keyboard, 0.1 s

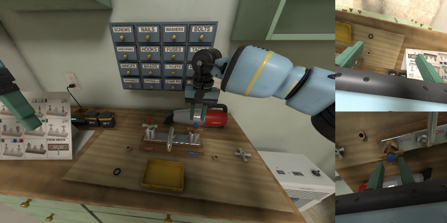R 119 262 371, 0 100 1, -99 0 12, 31. L -315 130 173, 0 100 0, -99 0 12, 110. Base. Head 7 32. Camera 453, 0 54 84, 100 0 0

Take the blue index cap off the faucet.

R> f7 w1
